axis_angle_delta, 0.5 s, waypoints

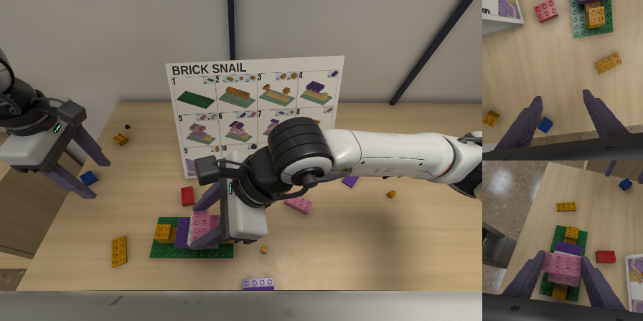R 276 80 122, -5 56 -83, 100 8 -1, 62. L 380 320 129, 0 0 -100, -100 0 0, 71. Base. Head 0 54. Camera 143 0 522, 58 0 -81, 0 -100 0

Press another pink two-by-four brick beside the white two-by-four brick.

right position: 1.1 5.2 -2.0; rotation: 0.05 0.03 -1.00 5.0; gripper: 5.2
left position: 0.0 0.0 0.0; rotation: -0.91 0.17 0.37 0.2
base: 0.0 0.0 0.0
